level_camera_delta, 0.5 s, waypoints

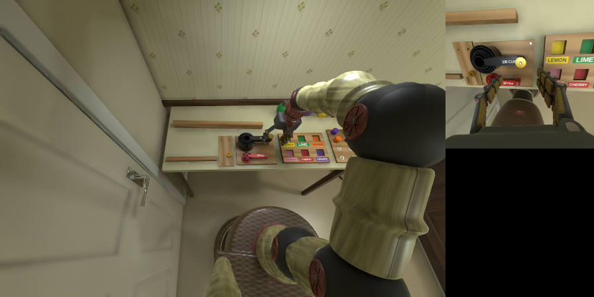R 241 744 433, -13 99 -1, 99 13 2, 83. Camera 865, 0 89 46, 100 0 0

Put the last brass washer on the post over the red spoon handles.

R501581506499509500500
